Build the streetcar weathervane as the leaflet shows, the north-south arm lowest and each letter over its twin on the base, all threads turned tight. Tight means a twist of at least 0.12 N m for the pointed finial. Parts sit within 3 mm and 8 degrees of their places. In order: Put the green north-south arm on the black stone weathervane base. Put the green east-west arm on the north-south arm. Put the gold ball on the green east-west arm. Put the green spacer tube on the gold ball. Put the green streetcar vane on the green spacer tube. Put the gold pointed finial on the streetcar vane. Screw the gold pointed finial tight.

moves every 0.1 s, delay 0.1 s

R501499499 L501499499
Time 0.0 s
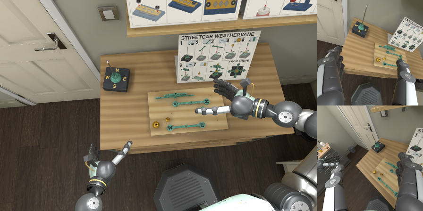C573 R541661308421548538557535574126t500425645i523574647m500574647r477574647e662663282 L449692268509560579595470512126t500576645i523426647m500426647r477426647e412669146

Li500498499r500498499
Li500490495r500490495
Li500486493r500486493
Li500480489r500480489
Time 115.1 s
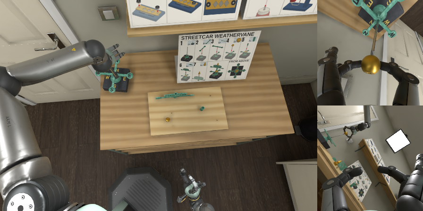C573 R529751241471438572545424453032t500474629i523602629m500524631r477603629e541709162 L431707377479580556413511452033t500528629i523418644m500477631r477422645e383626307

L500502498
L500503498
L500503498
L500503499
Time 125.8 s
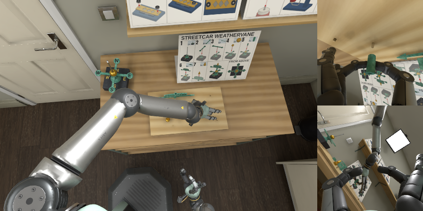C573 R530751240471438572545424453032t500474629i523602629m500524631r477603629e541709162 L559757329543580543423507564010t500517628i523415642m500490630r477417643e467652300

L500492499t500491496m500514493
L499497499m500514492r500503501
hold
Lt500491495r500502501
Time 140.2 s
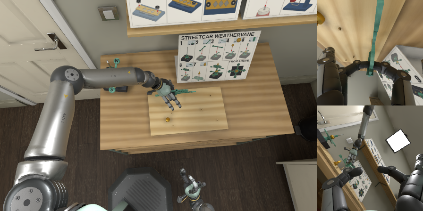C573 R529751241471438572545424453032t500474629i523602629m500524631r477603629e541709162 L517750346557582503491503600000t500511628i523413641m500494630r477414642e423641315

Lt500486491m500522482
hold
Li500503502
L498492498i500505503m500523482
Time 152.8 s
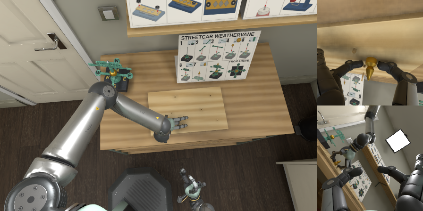C573 R530751241471438572545424453032t500474629i523602629m500524631r477603629e541709162 L509769314516585551402509516030t500525629i523398629m500478631r477398629e447656308

Lm500505500
Lt500497500m500505500
Lt500501499m500501499
Lt500497498i500503503m500507496r500503503
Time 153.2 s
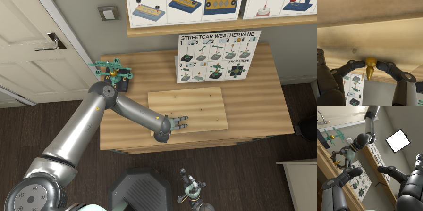C573 R530751241471438572545424453032t500474629i523602629m500524631r477603629e541709162 L509769314516585551402509516022t500522630i523398629m500483631r477398629e447656308

Lt500494496i500505504m500511493r500505504
Lt500491495i500506505m500514492r500506505
Li500506505m500512494r500506505
L499497499t500490496i500506505m500513494r500506505
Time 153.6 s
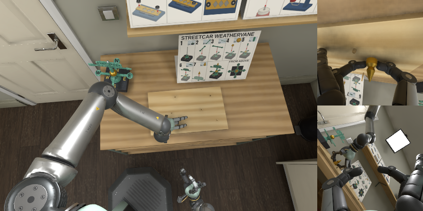C573 R530751241471438572545424453032t500474629i523602629m500524631r477603629e541709162 L509769314516585551402509516019t500522628i523402633m500485629r477402633e447656308

L499495499i500507505m500514494r500507505
L500491499i500507505r500507505
L500487499t500490496i500507504m500515493r500507504
L499484499i500507504r500507504
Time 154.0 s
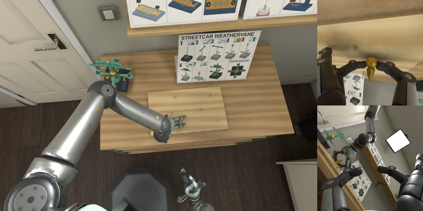C573 R529751241471438572545424453032t500474629i523602629m500524631r477603629e541709162 L509766314516585551402509516019t500521628i523410639m500485630r477410639e447655308

L499483500i500507504r500507504
L499484500i500507504r500507504
L500487499i500507503r500507503
L500493499
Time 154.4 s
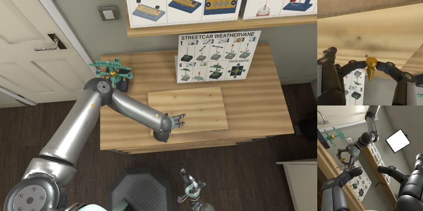C573 R529751241471438572545424453032t500474629i523602629m500524631r477603629e541709162 L509760314517585551402509516018t500521628i523417643m500485630r477417643e445652310

hold
hold
hold
L494487502501503501500
L486476506501507501500e483478509
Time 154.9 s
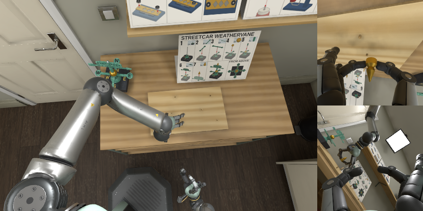C573 R530751241471438572545424453032t500474629i523602629m500524631r477603629e541709162 L509759314516585551402509516018t500521628i523422644m500485630r477422645e445651310

L476474512502514502500
L467479517502521502500
L463483519502523502500e430476508
L463485519503522502500e425488499
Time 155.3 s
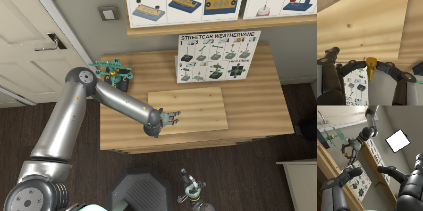C573 R530751240471438572545424453032t500474629i523602629m500524631r477603629e541709163 L500749319524584549407505536018t500521628i523422644m500485630r477422644e429640315

L462483521503520502500e419496490
L459479523503518502500e421493483
L456470524502510502500
L456462524500500502500
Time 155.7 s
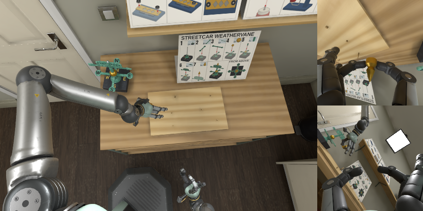C573 R529751241471438572545424453032t500474629i523602629m500524631r477603629e541709163 L483743329534584543421500561018t500521628i523422644m500485630r477422644e396636312

L461457524498487502500
L465456525497477502500
L468455530497470501500
L469458535497467500500
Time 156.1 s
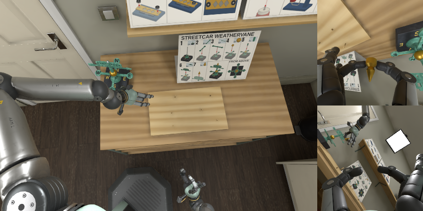C573 R529751241471438572544424453032t500474629i523602629m500524631r477603629e541709163 L465725340526585545413500549018t500521628i523422644m500485630r477422644e378629304

L469463539498467500500e511486506
L467465544499467500500e513484506
L465470546500468500500e515486508
L465475546501469500500e516489508
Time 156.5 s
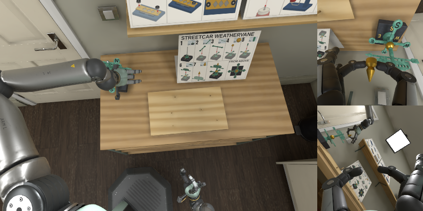C573 R529751241471438572545424453032t500474629i523602629m500524631r477603629e541709163 L451709357504587550400503503018t500521628i523422644m500485630r477422644e379624305

L467484539501473500500e515491507
L470493530501478500500
L477501517501486501500
L484506505501492501500
